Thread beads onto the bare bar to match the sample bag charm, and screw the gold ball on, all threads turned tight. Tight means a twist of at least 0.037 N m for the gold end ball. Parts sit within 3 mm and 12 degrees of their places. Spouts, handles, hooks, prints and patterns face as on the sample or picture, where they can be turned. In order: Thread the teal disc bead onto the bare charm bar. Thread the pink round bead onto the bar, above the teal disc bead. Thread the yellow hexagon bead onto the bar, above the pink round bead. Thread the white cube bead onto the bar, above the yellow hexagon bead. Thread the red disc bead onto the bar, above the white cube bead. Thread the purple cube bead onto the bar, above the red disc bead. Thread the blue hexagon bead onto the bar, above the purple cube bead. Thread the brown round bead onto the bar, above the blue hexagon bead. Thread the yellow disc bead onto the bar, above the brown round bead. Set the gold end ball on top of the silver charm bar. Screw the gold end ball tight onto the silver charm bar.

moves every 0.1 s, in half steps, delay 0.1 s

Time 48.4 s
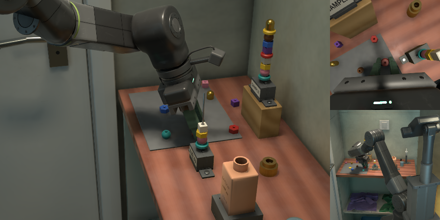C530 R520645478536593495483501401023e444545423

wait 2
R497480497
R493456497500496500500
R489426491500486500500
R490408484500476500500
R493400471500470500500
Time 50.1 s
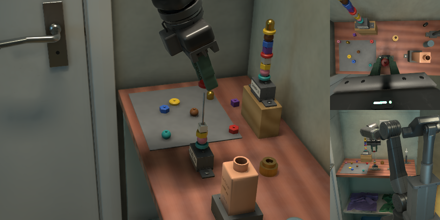C530 R521604456533593513533501406023e432526393

R498508499
R498518499
R498520499
R498518499
R498530499
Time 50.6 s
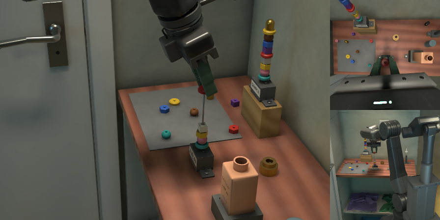C530 R521608456533593512533501406023e433526394

R498546499
R500556500
R498556499
R498542499
R498526499500500500513
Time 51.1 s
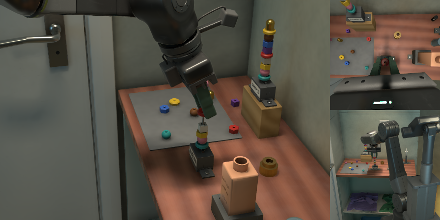C530 R521621456533593512533501406023e436529397

R498512496
hold
R498498499
hold
hold
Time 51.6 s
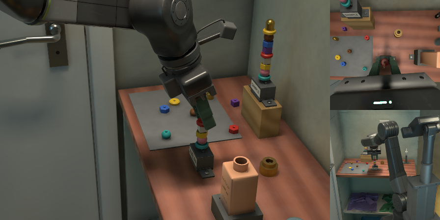C530 R521624456533593512533500406036e436529398

hold
hold
R481492492
R461484491500500500490
R449470515503498497500
R454462545502498494500
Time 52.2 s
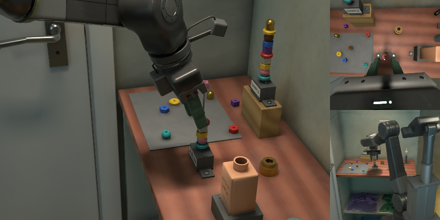C530 R514620457534593513534501406036e431526395

R482464570503498493500
R514472588503496493500
R536484593505496491500
R544492595506496489500
R550500591504494488500
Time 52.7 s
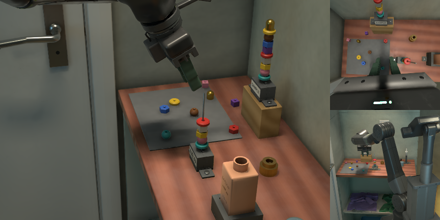C530 R518614480541590517537501407026e434532406

R552510588504494488500
R553524581506494489500
R552536575506496489500
R553552565506496489500
R548564552505496491500
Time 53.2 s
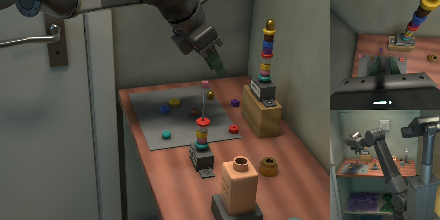C530 R532622503548585522541501409026e444546424

R538564533503496493500
R526558521503496493500
R517542511
R509528502
R503512500501500498500
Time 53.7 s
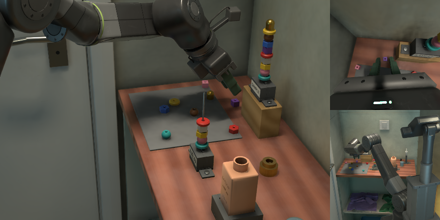C530 R539636509552582525543500410026e450556431

hold
hold
hold
R503508500
R507520501500502500500
R509526502
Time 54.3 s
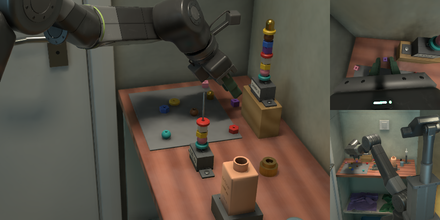C530 R539638509552582525543500410026e451557432

R509526502500502500500
R507520501
R503514500
hold
R500500497
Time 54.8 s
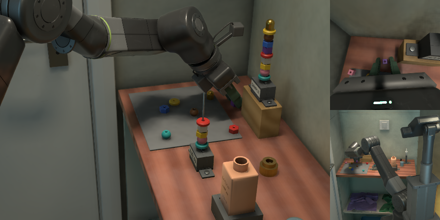C530 R541644510552582524542500409026e453560434

R500498497500500500485
hold
hold
hold
hold
hold
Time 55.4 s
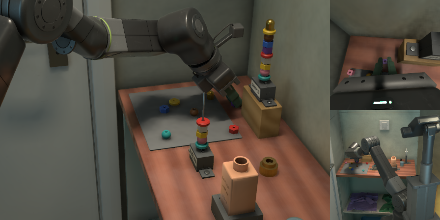C530 R541644510552582524542500409014e453561434

hold
R500498497501500498496
hold
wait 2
R495480496
R488460493
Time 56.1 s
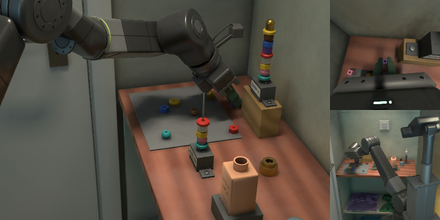C530 R541643510553581524542500409014e452560433

R480436484500502500500
R474420474500504500500
R470410463502506501500
R469410452499508502500
R470416442499508502500
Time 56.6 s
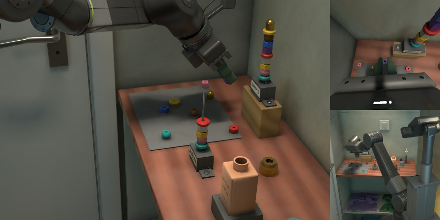C530 R534622502553582522538500407014e444546424

R470422435500508500500
R472430423500508500500
R472438416500508500500
R473448412500508500500
R473458409499508502500
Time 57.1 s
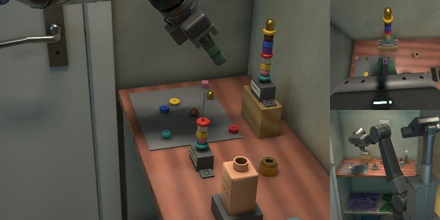C530 R527606484555581519532501405014e436534410

R474468405499508502500
R475478403500508500500
R479494414500506500500
R484508431500504500500
R491518457
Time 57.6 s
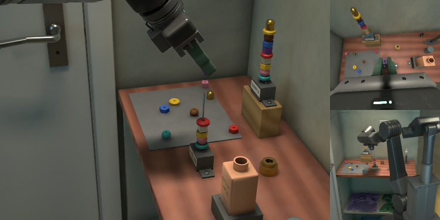C530 R521601458556582516526501403014e426524389

R495520481499502502500
R498514496
hold
hold
hold
R498506499
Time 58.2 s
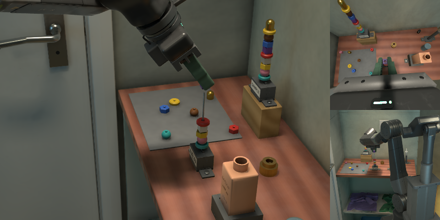C530 R520604456555582515525501403014e426523389

R497512497
R498516499
R498516499
R500528497
R500540497
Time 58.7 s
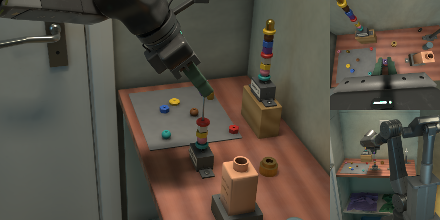C530 R520609456555582515525501403014e427524390

R498548499
R498550499
R498538499
R500522497501500498517
R500508497
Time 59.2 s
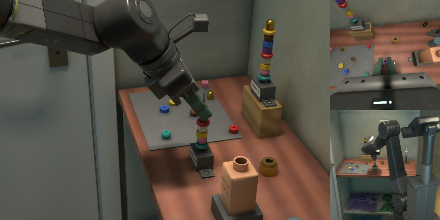C530 R520620456556582515525501403014e430526394

hold
R498498499
hold
hold
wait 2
R482488501
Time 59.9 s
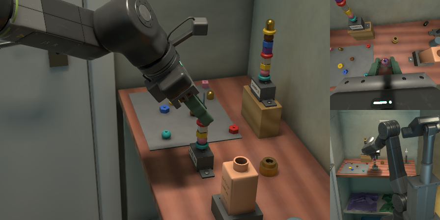C530 R520621456556582515525501403031e430526394

R462480506499498502500
R447482534497490503500
R442492566495480506500
R449506585494472511500
R463518591493466512500
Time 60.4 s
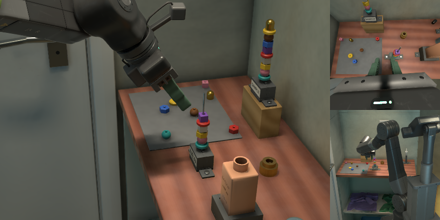C530 R509618466551584518535499406031e426525394

R474526590493464512500
R478530588493466512500
R482536586493466512500
R485542583493468512500
R489544568497472510500
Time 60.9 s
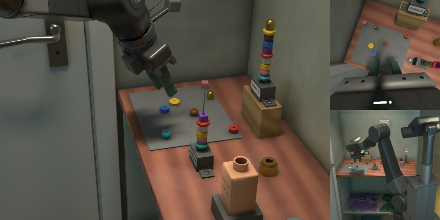C530 R502628493532591525565498424031e432534413

R493542553498478509500
R499534530498486506500
R500526513499492502500
R502512501500496500500
hold
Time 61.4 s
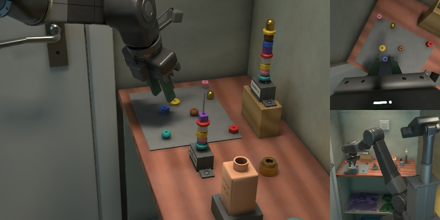C530 R501636501525593527574500433031e435540420

R500498497
hold
R500500497
R501510498
R502520501
R503528503
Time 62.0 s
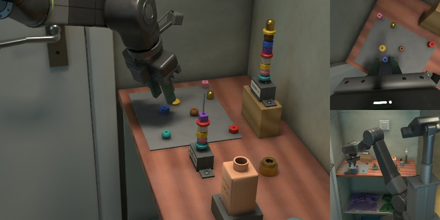C530 R502639502525593527574500433031e436541422

R503526503
R503520500
R501514498
hold
R498500499
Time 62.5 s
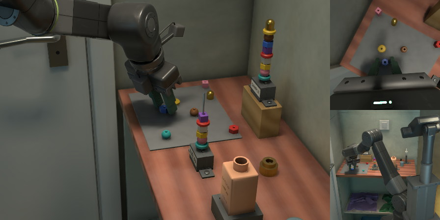C530 R502644502525593527574500433031e437543424

R498498499500500500485
hold
hold
hold
hold
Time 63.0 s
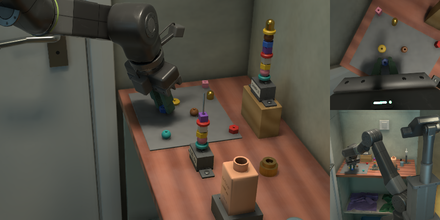C530 R502644502525593527574500433019e437544424

hold
R500498497500500500496
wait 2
R501482496
R503462490502502501500
R507442475502508501500
R514430460500516500500
R521424445500522500500
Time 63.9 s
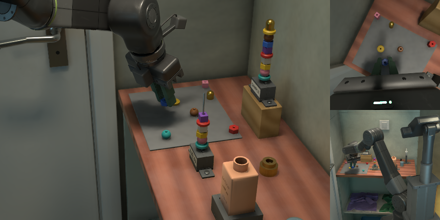C530 R503637500525593527572501431019e436541420

R524428435500526500500
R528434427500528500500
R529436423498530499500
R531440420498532499500
R528444420500532500500
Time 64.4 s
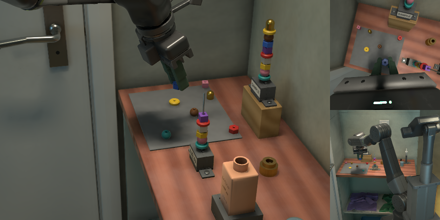C530 R511617481532593519551500414019e433531405

R530448419500530500500
R530452421500526500500
R527462432500520500500
R521472442498516499500
R514484457498512499500
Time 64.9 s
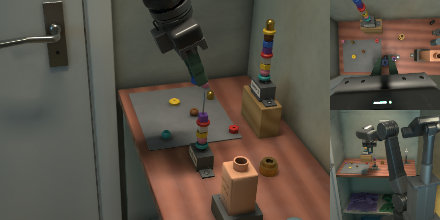C530 R519605461535593511529501404019e431526395

R509496473500506500500
hold
hold
R498498499
hold
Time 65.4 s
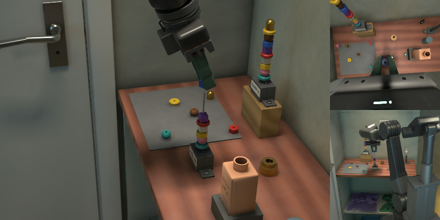C530 R521604456536593510525500403019e431526393

R498500499
R498508499
R497516497
R497518497
R498516499
R498522499
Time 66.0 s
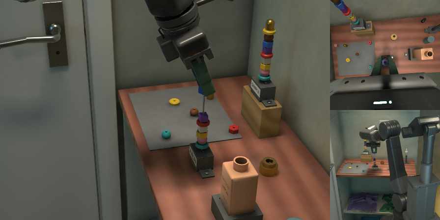C530 R520607456536593510525500403019e432526394

R500530497
R500536497
R498536499
R498528499
R498516499500502500512
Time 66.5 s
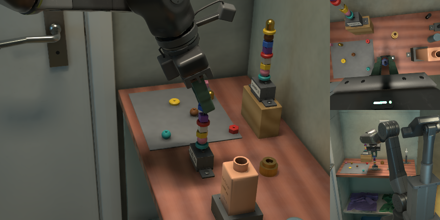C530 R521616456536593509525500403019e434527396

hold
R498500499
hold
hold
hold
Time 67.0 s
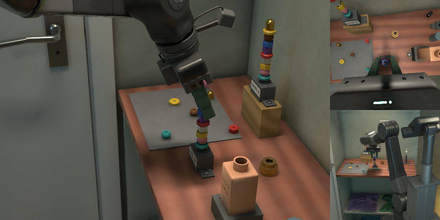C530 R521618456536593509524500403031e434528397

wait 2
R477494494
R455490495500498500500
R436488515501488498500
R434496544501476498500
R459510573500468500500
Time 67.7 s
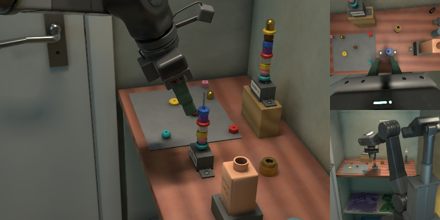C530 R509616460536593513533501405031e428525394

R493524589500464500500
R514534594500464500500
R524534588500462500500
R529538585501462498500
R532542582503464500500
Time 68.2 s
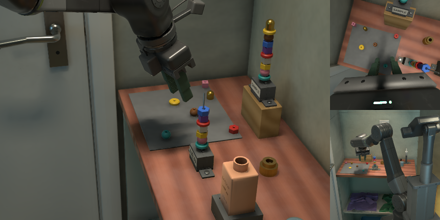C530 R511624482530593522560500420031e434532406

R527544568503470500500
R521542550501478498500
R513534528501486498500
R507524513500490500500
R503510503
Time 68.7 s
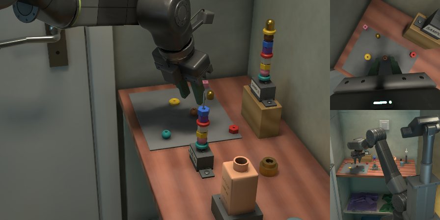C530 R517636497525592529577500436031e444543420

hold
R500498497503500500500
hold
hold
R502510501
